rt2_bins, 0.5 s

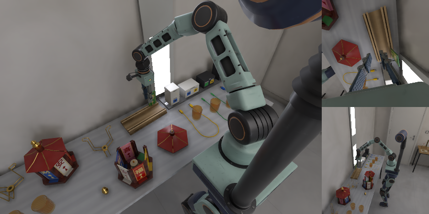R 579 82 197, -1 1 -100, 100 5 -1, 30. Base. Camera -113 389 873, 61 -34 -71, -54 -84 -7

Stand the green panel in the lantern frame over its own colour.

0 190 81 117 128 128 131 200 128 128 128
